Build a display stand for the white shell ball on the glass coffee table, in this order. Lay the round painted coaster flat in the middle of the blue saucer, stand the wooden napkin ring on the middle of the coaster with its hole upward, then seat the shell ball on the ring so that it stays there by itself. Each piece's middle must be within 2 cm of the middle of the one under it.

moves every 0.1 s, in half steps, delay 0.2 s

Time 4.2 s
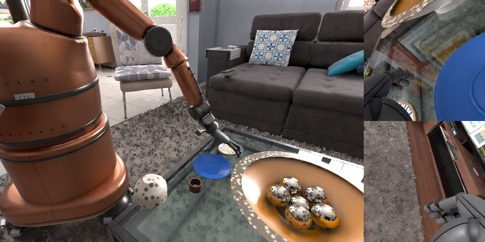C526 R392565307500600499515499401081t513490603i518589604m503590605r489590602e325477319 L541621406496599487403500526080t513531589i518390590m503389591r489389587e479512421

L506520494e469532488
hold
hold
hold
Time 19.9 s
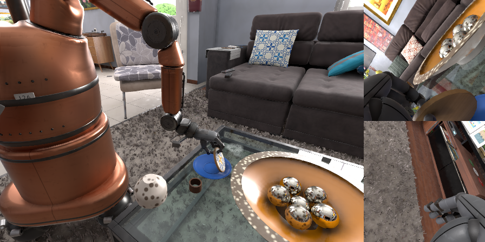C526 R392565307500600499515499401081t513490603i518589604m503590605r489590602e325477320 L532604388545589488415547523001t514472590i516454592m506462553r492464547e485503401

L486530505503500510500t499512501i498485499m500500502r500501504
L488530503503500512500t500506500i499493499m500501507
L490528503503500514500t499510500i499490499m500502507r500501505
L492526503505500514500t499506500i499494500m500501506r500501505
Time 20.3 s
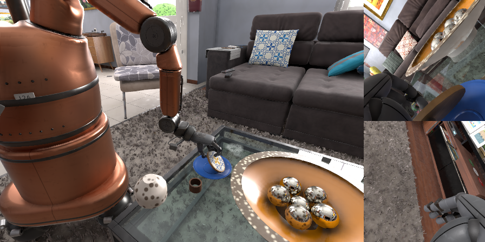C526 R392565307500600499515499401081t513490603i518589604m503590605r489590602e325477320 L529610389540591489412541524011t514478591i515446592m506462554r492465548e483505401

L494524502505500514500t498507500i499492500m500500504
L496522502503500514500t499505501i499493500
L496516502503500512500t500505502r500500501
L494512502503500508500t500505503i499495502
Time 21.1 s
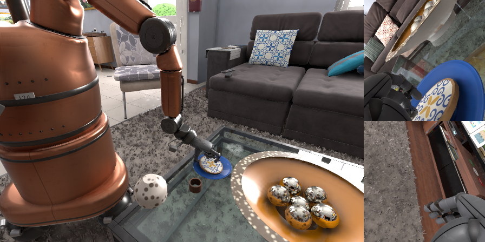C526 R392565307500600499515499401081t513490603i518589604m503590605r489590602e325477320 L525617390523597494406524525034t512494594i512430593m506464562r492466555e483505400

L492476501503500508500t500500499
L498466500505500516500t500498497
L500462500505500520500
L498466500505500518500t500499499
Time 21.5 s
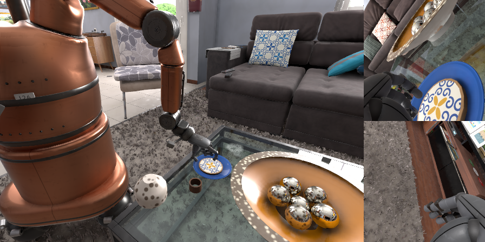C526 R392565307500600499515499401081t513490603i518589604m503590605r489590602e325477320 L522613391519598495405520525040t512497597i513426596m506464562r492466555e486500400

L498480500503502512500
hold
hold
hold
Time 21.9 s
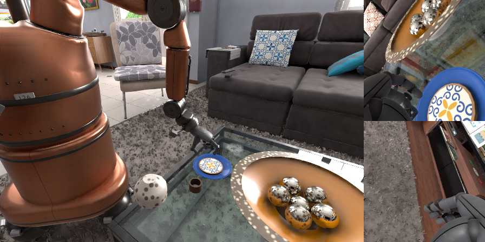C526 R392565307500600499515499401081t513490603i518589604m503590605r489590602e325477320 L522606391507600498404507526037t512495595i513426596m506464562r492466555e491488398

Lt500501501i500498501m500500501
Lt500508504i500489501m499497509r500500505
Lt501520504i502480499m498477529r498492525
Lt501529498i504471495m498445532r497460541
Lt500528490i505474493m499432518r496433531
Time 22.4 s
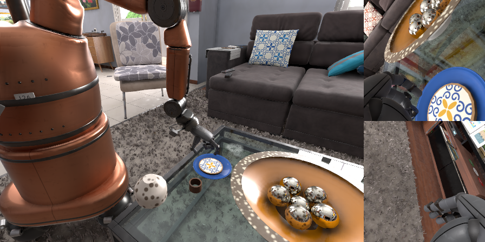C526 R392565307500600499515499401081t513490603i518589604m503590605r489590602e325477320 L522606391506600498404507527046t513500598i513420597m505463568r492466558e491488398

Lm500450501r498436510
Lm500476494r501458492
Lm500490495r502482492
Lr501491495
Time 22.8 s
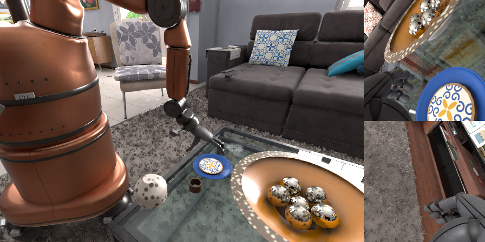C526 R392565307500600499515499401081t513490603i518589604m503590605r489590602e325477320 L522606391507600498404507527080t513530591i517391590m503397594r488402595e491488398

L497504490500504500500t500494506i500513510m500510509r501511508
L488508469502516502500t500489509m500511509r500512509
L480514446502524504500t500489508i500515510m500512509r500513509
L475518430502526504500t500492505i500516508m500513507r500512506
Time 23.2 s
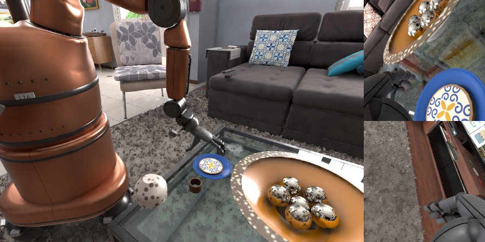C526 R392565307500600499515499401081t513490603i518589604m503590605r489590602e325477320 L521606389506600498405507529080t513528592i518395595m503395596r490396594e491488398

L472520422502526504500t500495503i500515506m500512506r500513504
L472520422502526504500t500496502i500513503m500512503r500512503
L475518430502524504500t500495502i500509501m500512501r500508501
L478516442502522504500t500492504m500510500r500506500
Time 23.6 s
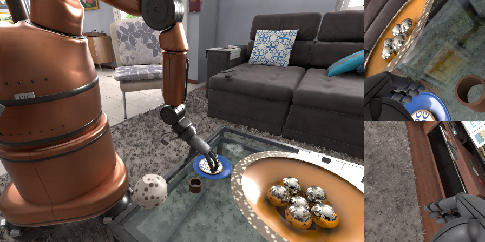C526 R392565307500600499515499401081t513490603i518589604m503590605r489590602e325477320 L515609374503600499412503547080t513518599i518414605m503411605r490412601e488490391

L487510461502516504500t500491504i500503500m500505500r500505500
L495506482t500489503m500503500r500504500
L500504496500502500500t500489502
Lt500493500
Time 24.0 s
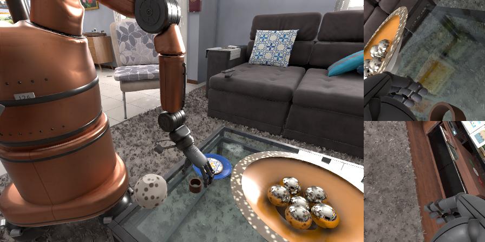C526 R392565307500600499515499401081t513490603i518589604m503590605r489590602e325477319 L511612363500600500419500559075t513510604i518422605m504421605r490420602e485492385

Lt500496500
L500512500t500497500i500503500m500502500
L500530500t500487501i500508501m500504500
L502540498t500494500i500503500m500502500r500503500
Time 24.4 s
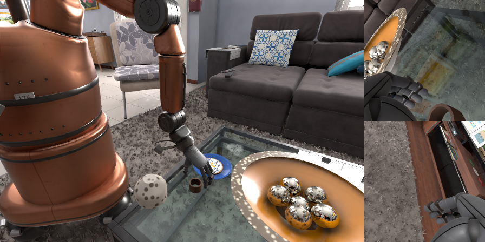C526 R392565307500600499515499401081t513490603i518589604m503590605r489590602e325477320 L511612363500600500419500559065t513500605i518422605m504422605r490422602e485492385

L502538498t501480499i500511500m500506500
L502528498t500497500i500502500m500503500
Lt500506500i500497500m500499500
Lt499511500m500497500
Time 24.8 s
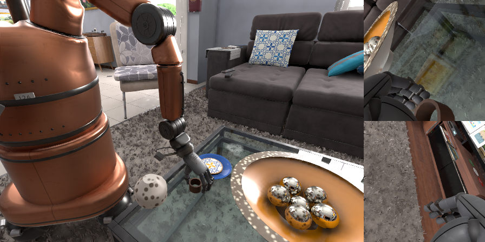C526 R392565307500600499515499401081t513490603i518589604m503590605r489590602e325477320 L511619363500600500419500559044t513486605i518431606m504427605r490424602e482499386

hold
hold
L500504500t500498500i500503500m500505500r500505500
hold
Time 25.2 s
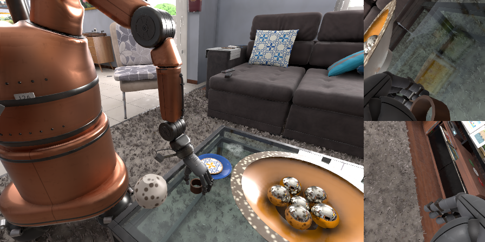C526 R392565307500600499515499401081t513490603i518589604m503590605r489590602e325477320 L511620363500600500419500559057t512495605i518426606m504425605r490424602e482501386

Li500503500m500505500r500505500
Lt500497500i500504500m500505500r500505500
Lm500505500r500505500
Li500504500m500505500r500505500
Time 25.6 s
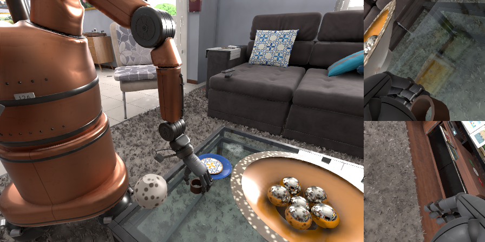C526 R392565307500600499515499401081t513490603i518589604m503590605r489590602e325477320 L511620363500600500419500559051t513493605i518429606m504430605r490430602e482501386

Lt500497500i500505500m500505500r500505500
Li500505500m500505500r500505500
Lt500497500i500505500m500505500r500505500
Lt500496500i500506500m500505500r500505500
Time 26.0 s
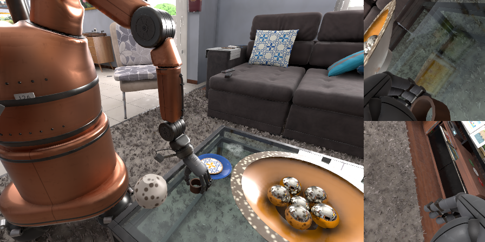C526 R392565307500600499515499401081t513490603i518589604m503590605r489590602e325477320 L511620363500600500419500559042t513490605i518434606m504437605r490436602e482501386

Lt500496500i500506500m500505500r500505500
Lt500500499i500507500m500501500r500505500
Lt500496499i500503499m500501499r500505500
Lt500490499i500504499m500502499r500504500
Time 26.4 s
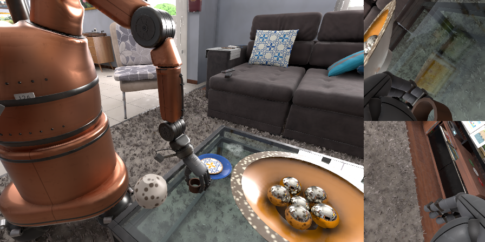C526 R392565307500600499515499401081t513490603i518589604m503590605r489590602e325477320 L511620363500600500419500559035t513489605i518440606m504441606r490442602e482501386

Lt501484498i500505498m500503499
Li500507498m500504499
L502492500t501485498i500509498m500506499r500502500
L502474500
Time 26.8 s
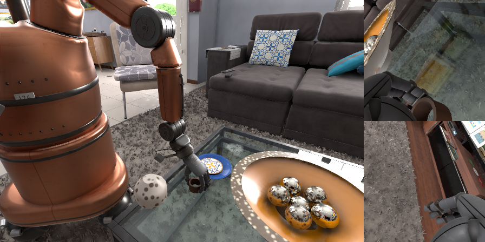C526 R392565307500600499515499401081t513490603i518589604m503590605r489590602e325477320 L511620363500600500419500559034t513487604i518440606m504441605r490446602e482501386

L507460511
L518454529m500506498
L532464550
L543486567
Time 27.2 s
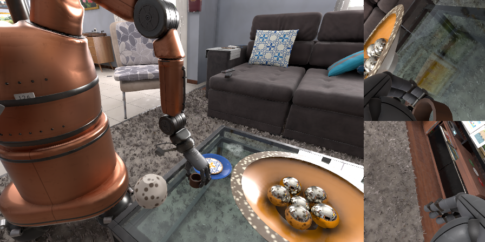C526 R392565307500600499515499401081t513490603i518589604m503590605r489590602e325477320 L512613365500600500419500559033t513487605i518441605m504441606r490448602e484495385

L547502576
L549506576
L541506565
L532506552
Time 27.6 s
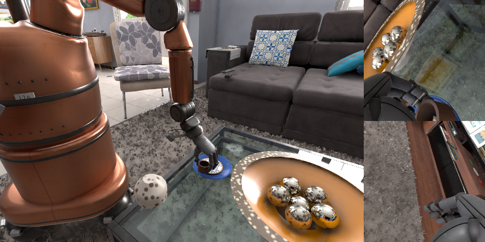C526 R392565307500600499515499401081t513490603i518589604m503590605r489590602e325477320 L521610379500600500419500559033t513487605i518441605m503441606r490448602e489491395

L522506534
hold
L502504502
hold
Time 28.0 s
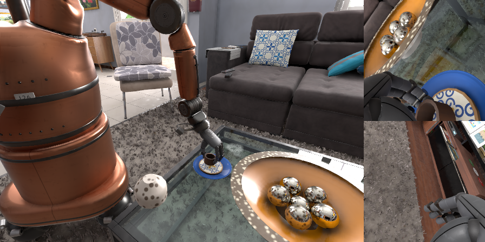C526 R392565307500600499515499401081t513490603i518589604m503590605r489590602e325477319 L527610389500600500419500559033t513487605i518441605m503441606r490448602e490492405

hold
L500514498
L500524498
L500526498
L500522498
